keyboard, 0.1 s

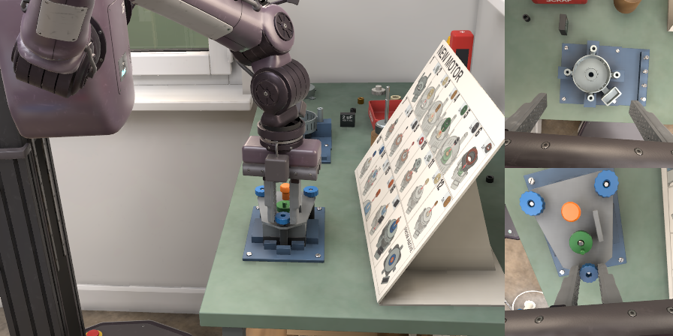R 27 501 880, 0 100 0, 97 0 -24, 24. L 35 426 1360, 29 95 -4, -14 0 -99, 110. Base. Camera 571, -2 43 90, 100 4 0

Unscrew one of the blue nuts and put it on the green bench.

R> q13 x23
